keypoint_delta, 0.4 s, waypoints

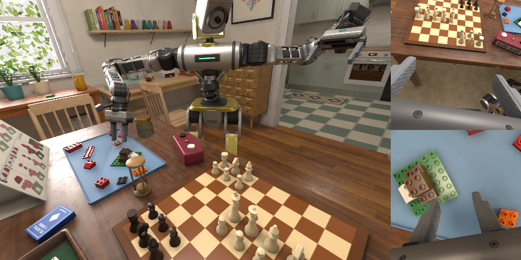R -354 353 684, -12 94 -31, -93 0 36, 46. L 438 76 637, -62 61 -49, -59 4 81, 110. Base. Camera 428, -3 43 90, 100 6 0

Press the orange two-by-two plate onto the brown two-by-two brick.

R463508542485506513503506544 L500500500 B500500500
